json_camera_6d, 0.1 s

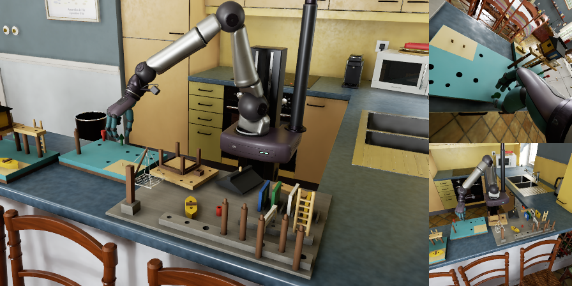R -329 -30 1221, -6 92 39, -73 23 -65, 24, tips 15 27 124, 24 67 125, 7 66 125, -10 40 66, -21 40 59. Base. Camera 496, 3 -93 -36
{"arm": {"position": [-0.329, -0.030, 1.221], "rotation": [0.686, 0.324, -0.652, -0.725, 0.231, -0.649], "gripper": 0.024, "thumb": [0.015, 0.027, 0.124], "index": [0.024, 0.067, 0.125], "middle": [0.007, 0.066, 0.125], "ring": [-0.010, 0.040, 0.066], "little": [-0.021, 0.040, 0.059]}, "base": [0.000, 0.000, 0.000]}

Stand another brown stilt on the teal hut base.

{"arm": {"position": [-0.315, -0.047, 1.202], "rotation": [0.686, 0.324, -0.652, -0.726, 0.231, -0.648], "gripper": 0.024, "thumb": [0.015, 0.027, 0.124], "index": [0.024, 0.067, 0.125], "middle": [0.006, 0.067, 0.125], "ring": [-0.010, 0.040, 0.066], "little": [-0.021, 0.040, 0.059]}, "base": [0.000, 0.000, 0.000]}
